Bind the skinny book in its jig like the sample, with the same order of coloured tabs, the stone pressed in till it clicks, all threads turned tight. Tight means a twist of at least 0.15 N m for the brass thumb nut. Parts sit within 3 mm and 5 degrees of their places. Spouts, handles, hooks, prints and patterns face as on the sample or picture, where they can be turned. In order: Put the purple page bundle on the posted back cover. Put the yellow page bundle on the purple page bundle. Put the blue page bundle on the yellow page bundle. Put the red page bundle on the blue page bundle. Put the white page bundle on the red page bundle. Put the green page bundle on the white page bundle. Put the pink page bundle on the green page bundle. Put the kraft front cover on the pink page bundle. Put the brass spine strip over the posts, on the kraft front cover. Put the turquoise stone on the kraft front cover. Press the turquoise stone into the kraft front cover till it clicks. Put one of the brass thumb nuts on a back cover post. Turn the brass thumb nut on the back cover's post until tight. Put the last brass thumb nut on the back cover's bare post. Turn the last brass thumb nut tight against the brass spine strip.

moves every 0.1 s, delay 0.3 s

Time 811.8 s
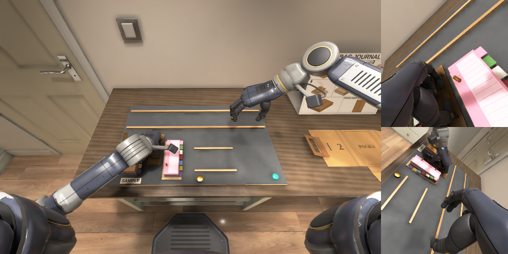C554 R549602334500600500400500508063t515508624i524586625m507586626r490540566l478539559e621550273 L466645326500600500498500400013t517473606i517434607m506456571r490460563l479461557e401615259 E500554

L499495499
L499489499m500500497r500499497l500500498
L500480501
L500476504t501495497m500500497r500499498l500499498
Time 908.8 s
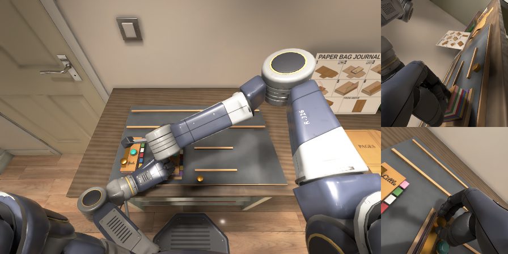C554 R479630324500600500498500600016t514532624i524563625m506561624r490543557l478541552e551552318 L483633299540575553423559475000t521456581i517449625m506456574r490460566l478461559e501608225 E500554

hold
Rt501509498i499496499m500497499
Rt500501500i500501500m500500501
Rt500499500i500502500m500502500
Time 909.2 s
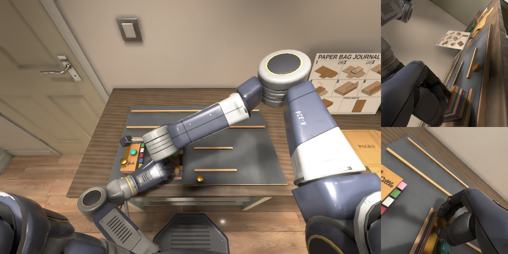C554 R479630324500600500500500600015t515532624i524562625m506561625r490543556l478542551e549552318 L483633299540575553423559475000t521456581i517449625m506456574r490460566l478461559e501608225 E500554

R500500500t500498500i500503500m500503500
Rt500497500i500504500m500504500
Ri500502500m500503500
Ri500500499
Rt500499500i500499500m500501500r500499501l500500501
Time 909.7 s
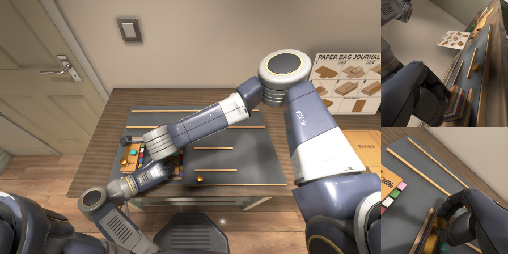C554 R479630324500600500500500600020t515529625i524565625m506563625r490543556l478542551e549552318 L483633299540575553423559475000t521456581i517449625m506456574r490460566l478461559e501608225 E500554

R500498499500488500500i499500500m500501500r500498503
R500496499500467500500i500501501r500497504l501498505e532487499
R501495500500452500500m500501500r500499506l501499503e546481496
R501494499500447500500i500501500r500499505l500499502e546479492
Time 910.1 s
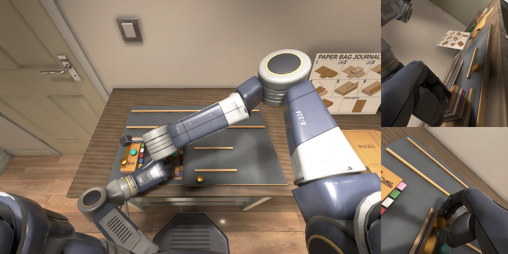C554 R479630324500600500498500600024t515527625i524566625m506566625r490543557l478542552e551552318 L483633299540575553423559475000t521456581i517449625m506456574r490460566l478461559e501608224 E500554

R501496498500453500500r500500504l501498503e536481491
R500498499500464501500e521482492
R499499500499471501500r500500502e507478493
R500499499499474500500l500500501e498473493
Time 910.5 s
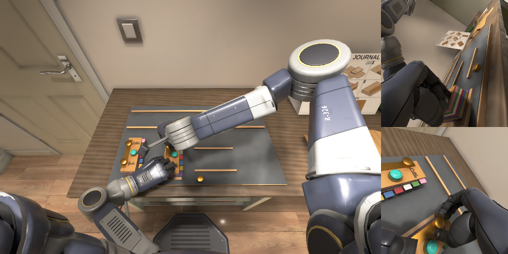C554 R479629324501600500442500582025t515527625i524567625m506567625r490540563l478540555e565546317 L483634299540575553423559475000t521456581i517449625m506456574r490460566l478461559e500608224 E500554

R500499500500476500500
R499499500501478501500l500501501e509507500
R499499500501479501500
R501500499500479500500l500501501
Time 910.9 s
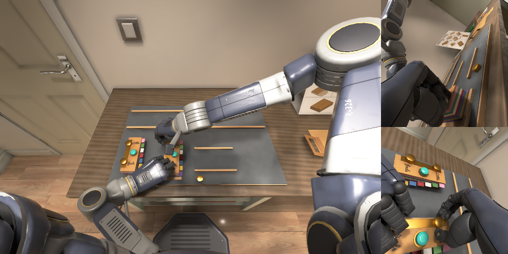C554 R479628324501600499411501546026t515527625i524567625m506567625r490540566l479538558e569536313 L483633299540575553423559475000t521456581i517449625m506456574r490460566l478461559e500608224 E500554

R500500499500479500500
R500500499500476500500
R500499499500469500500e502541502
R500499499500462500500
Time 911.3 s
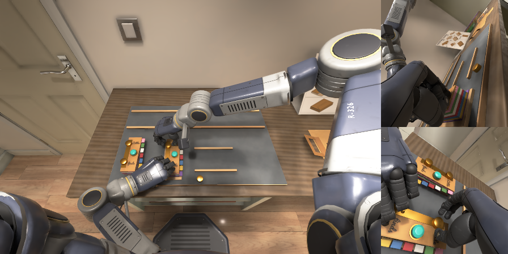C554 R479628324500600500401500515026t515527625i524567625m506567625r490540566l479539559e574543314 L483633299540575553423559475000t521456581i517450625m506456574r490460566l478461559e500608224 E500554

R499500499500456500500e477528506
R499501499501451500500
R499500499501447500500e453510508
R500500499500446499500
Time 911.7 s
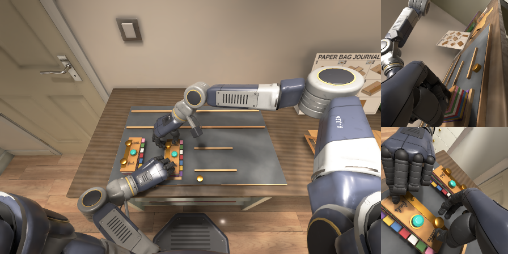C554 R479628324500600500407500464026t515527625i524567625m506567625r490540566l479539560e572563316 L483633299540575553423559475000t521456581i517450625m506456574r490460566l478461559e500608224 E500554

R500501500500447499500e442497502
R500503499501447499500
R500504500501446500500
R501504499501446500500e449495490
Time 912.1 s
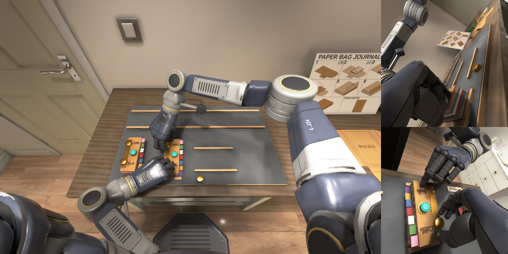C554 R479628324500600500451500413026t515527625i524567625m506567625r490540566l479539560e557566318 L483633299540575553423559475000t521456581i517450625m506456574r490460566l478461559e501608224 E500554

R501503500501461499500e464493491
R500500500501482499500
R501500500
hold
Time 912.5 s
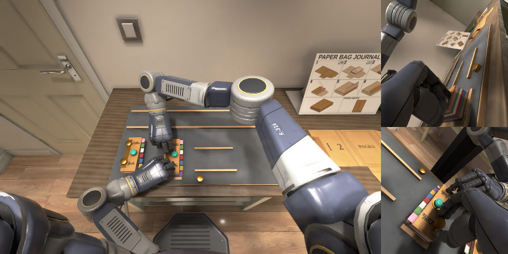C554 R479630323499600499535500406026t515527625i524567625m506567625r490540566l479539560e531565315 L483634299540575553423559475000t521456581i517449625m506456574r490460566l478461559e501608224 E500554

hold
hold
Rt500506499i500496500m500496500
hold
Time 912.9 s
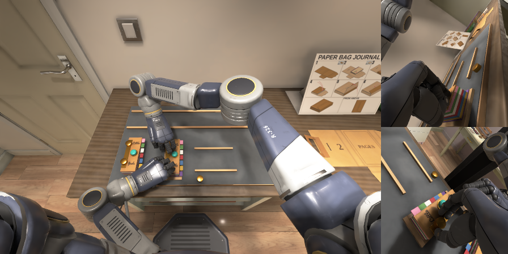C554 R479630324500600500543500409026t515527625i524567625m506567625r490540566l479539560e530564315 L483634299540575553423559475000t521456581i517449625m506456574r490460566l478461559e501608224 E500554

Rt500505500i500496500m500495500
Rt501501500i500501500m500501500
Rt501505499i500499500m500499499r500500499l500500499
Rr500500497l500500497
R501500499500505500500t501506498i500498499m500497499
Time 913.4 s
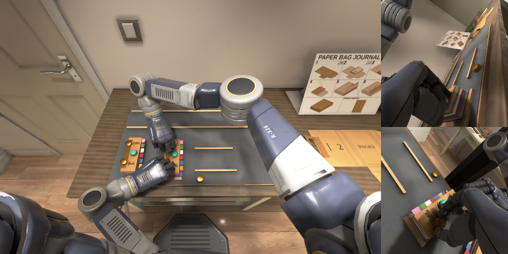C554 R479630324500600500542500409020t515529625i524564625m506564625r490540566l479539559e530564315 L483634299540575553423559475000t521456581i517449625m506456574r490460566l478461559e501608224 E500554

R501501499500523500500r500500497l501500497
R501501499501542500500i499498500r500500497l501501498e537506509
R502500499500550500500t501506499l501501498
R502499499500552500500r500501498l500501498e554506506
R501500499500552501500r500501498e557502502
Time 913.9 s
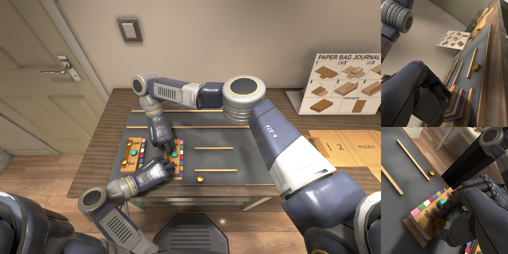C554 R479631324500600500529500404018t515530624i524563625m506563625r490540563l479539556e533565316 L483634299541575553423559475000t521456581i517449625m506456574r490460566l478461559e501608224 E500554

R501500499500552501500i500498499m500497499l500501498
R501500499500552501500e553498494
R500500500500551501500r499501499
R500499500500548501500e535482493
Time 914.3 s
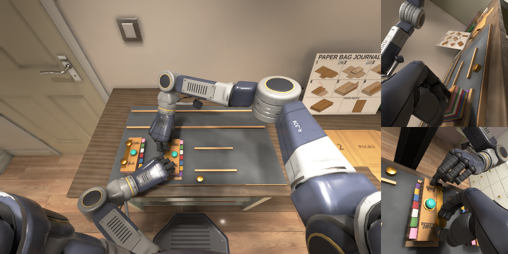C554 R479631324501600501455501411018t514531624i523563625m506564625r490541560l479541554e555567318 L483633299540575553423559475000t521456581i517449625m506456574r490460566l478461559e501608224 E500554

R500499499500545501500e522463495 Le500501501
R500500499500536500500t502504499
R500500499500526500500t502505499e498462498
R500500499500520500500t502504499
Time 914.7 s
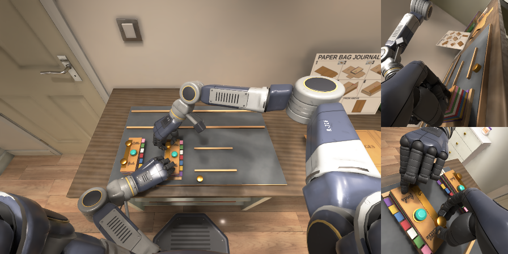C554 R479631324500600500406501465018t514531624i524564625m506564625r490542559l479541553e574563315 L483634299540575553423559475000t521456581i517449625m506456574r490460566l478461559e500608224 E500554

R500500499500519500500t502503500l500499501
R500500500500519500500r500500501
R500500500500519500500e476464496
R500500499500518500500m500498500l501500501e485481498
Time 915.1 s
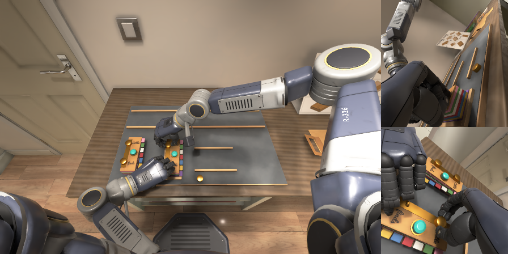C554 R479630324500600500400500508017t514532624i524564625m506563625r490542559l479541553e574546314 L483633299540575553423559475000t521456581i517449625m506456574r490460566l478461559e501608225 E500554

R500500498500518500500e500505502
R500500498500519500500e511523505
R500499500500519500500
R500499500500519500500
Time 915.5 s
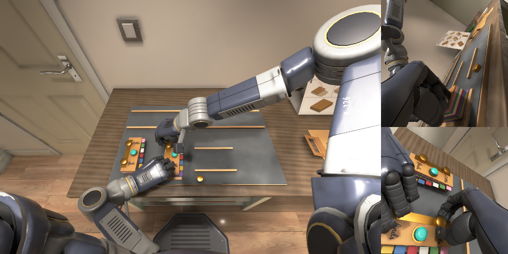C554 R479631324501600500407500537018t515531625i524564625m506563625r490542560l478541554e567535313 L483634299540575553423559475000t521456581i517449625m506456574r490460566l478461559e501608225 E500554

R500499500500515501500t501503499
Rm500498499
R500500499500502500500i500498500
hold
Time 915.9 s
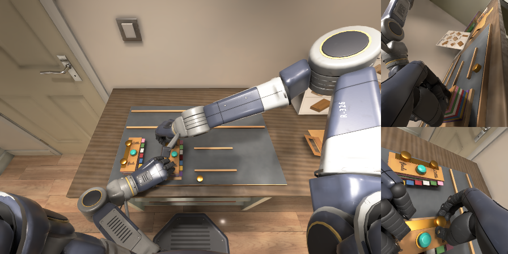C554 R479631324500600500421500561018t515531625i524564625m506563625r490542560l479541554e569543315 L483633299540575553423559475000t521456581i517450625m506456574r490460566l478461559e501608225 E500554

hold
R500500499500523499500t502508498i499496499m500496499
R499500499500546500500t502513496i499494498m499494497r500500499l500500499e472522509
R499499499501556500500t502513496i498493498r500501498l500501498
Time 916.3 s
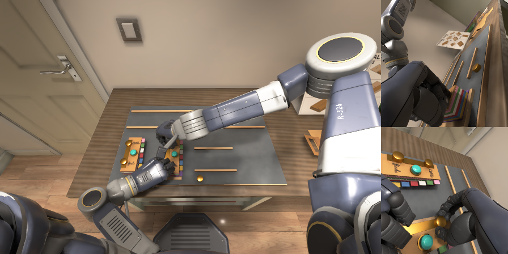C554 R479631324500600500423500564018t515531625i524564625m506563625r490542560l479541554e569543315 L483633299540575553423559475000t521456581i517449625m506456574r490460566l478461559e501608225 E500554

R499499500501555500500t503514495i498492497m500494497r500501497e450518505
R500499500501537500500t504516495i498492497m500494498l500501498
R500499500501515499500t504517494i498491497r500501498
hold
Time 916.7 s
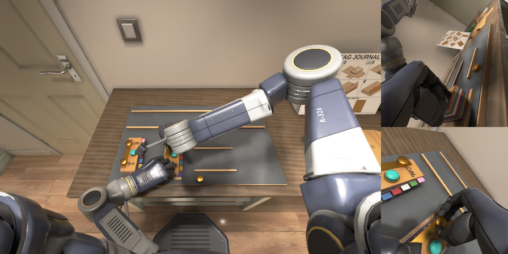C554 R479631324500600500467500595016t514532624i524563625m506561624r490542559l478541553e558551318 L483634299540575553423559475000t521456581i517450625m506456574r490460566l478461559e500608225 E500554

Ri499492498
Rt503513496i499494498m500494498
Rt501505499i499497499m500498499
Rt500499500i499501500m500501500
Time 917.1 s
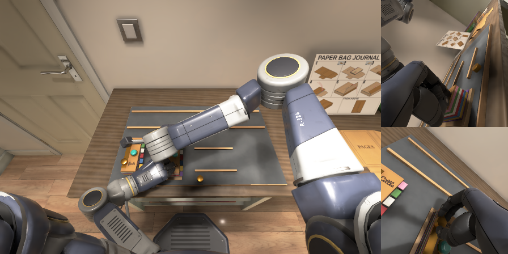C554 R479631324500600500500500600015t514532624i524563625m506562624r490543556l478542551e550554318 L483634299540575553423559475000t521456581i517449625m506456574r490460566l478461559e501608225 E500554

Rt500498500i500502500m500502500
R501499500t500498500i500503500m500504500
Rm500503500
Ri500501500
hold
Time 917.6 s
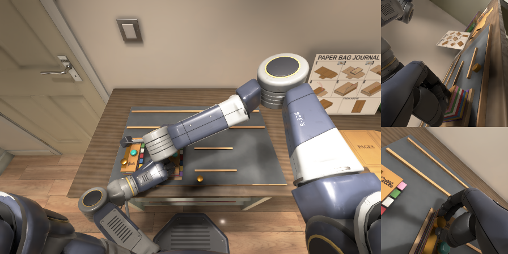C554 R479631324500600501500499600020t514529624i524565625m506563625r490543556l478542551e549554318 L483634299540575553423559475000t521456581i517449625m506456574r490460566l478461559e501608225 E500554

R500500499500497500500t500500499
R500498499500478500500e522491500
R500496500499456500500e542483497
R501494499500447500500t500499500r500499501l500499501e551480494 Li500501499
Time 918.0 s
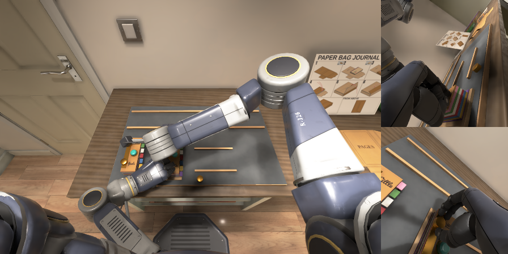C554 R479631324500600500499500600023t514528624i524566625m506566625r490543556l478542551e550554318 L483634299540575553423559475000t521456581i517449625m506456574r490460566l478461559e501608225 E500554

R501494499500446501500r500499502e543478490
R501496499500455501500t501499501i500501500m500501500r500500504l500500503e529478490
R500499499500469501500t501499501r500499504l500500504e513482493
R499500499500477500500m500501501l501499503e500480495
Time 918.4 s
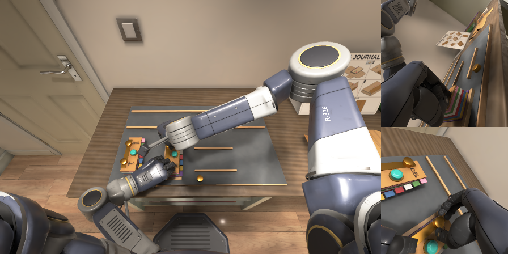C554 R479629324501600500433501575023t514528623i524566625m506566625r490542557l478541552e567545316 L483633299540575553423559475000t521456581i517450625m506456574r490460566l478461559e500608225 E500554

R499501500500479500500r500497504l501497504
R499501500500479501500m500501500r500498504l501498503
R500501500500480500500r500499504l501499503e507509501
R500501500500479500500r500500502e521533503 Li500500499
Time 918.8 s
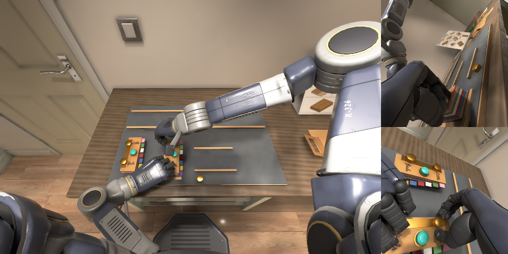C554 R479629324501600500411501546025t515527624i524567625m506567625r490541561l478540556e570539314 L483633299540575553423559475000t521456581i517450625m506456574r490460566l478461559e501608225 E500554

R500502499500476500500r500501501e525552503
R500502499500475500500l500500501e519558501
R500501499500476500500e509554499
R500501499500479500500e502543498 Li500499500
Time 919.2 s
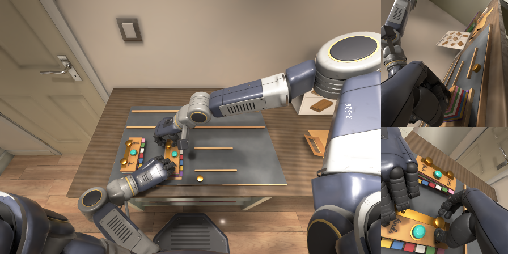C554 R479629324500600500401500516026t515527624i524567625m506567625r490540565l479539559e573542314 L483633299540575553423559475000t521456581i517449625m506456574r490460566l478461559e501608225 E500554

R500501499501487500500
hold
hold
Rt500502500i500499500m500499500
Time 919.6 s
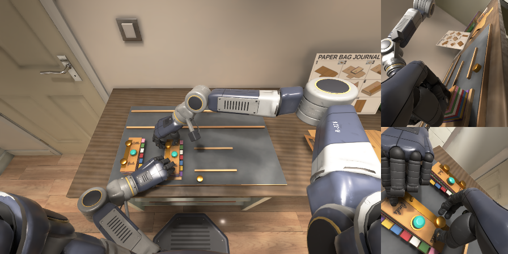C554 R479630324500600500401500484026t515527624i524567625m506568625r490540566l479539560e578565314 L483633299540575553423559475000t521456581i517450625m506456574r490460566l478461559e501608225 E500554

Rt500505500i500496500m500496500
Rt500505500
Rt500504500i500496500m500496500
Rt500502499i499500500m501500500
Rt501509497i499497499m500497499r500500499l500501498
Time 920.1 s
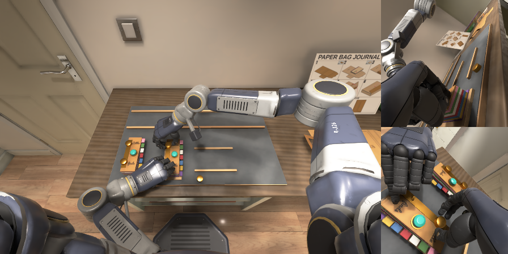C554 R479630324500600501402500482021t515530624i524565625m506565625r490540566l479539560e578566314 L483633299540575553423559475000t521456581i517449625m506456574r490460566l478461559e501608225 E500554

Rt502515495i499493498m500494497r500500497l501500497
Rt502517494i499491497m499492496l501500497
Rm500492497r500500497l501501497
R499499499500509500500t501516495r500500497l501500497e503490500
R499500499500520500500l500500498e502475501
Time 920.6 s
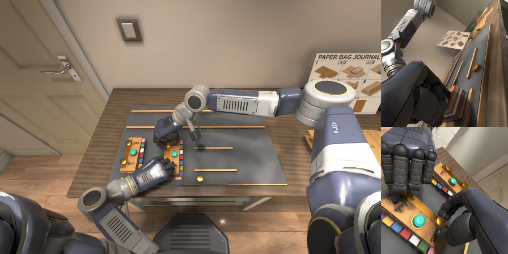C554 R479630324500600501402500482017t515532624i524564625m506564625r490540564l479539558e578566314 L483633299540575553423559475000t521456581i517449625m506456574r490460566l478461559e501608225 E500554

R500500499500526500500r500500497l500500498
R500500499500528500500
R499501499500528500500r500501497l500501498e496486501
R499501499499529500500e502517501
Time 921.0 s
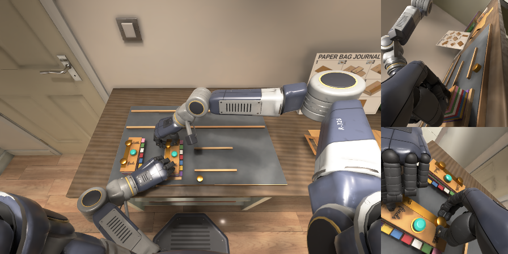C554 R479630324500600500400500506015t514533623i524563625m506563625r490540560l479539554e578557314 L483633299540575553423559475000t521456581i517449625m506456574r490460566l478461559e501608225 E500554

R500500500499530500500t505516495l500501498e503537499
R500500500500531500500t506516495m499492497r499501499e498546498
R500500501501523500500e496539497
R500500501501511500500
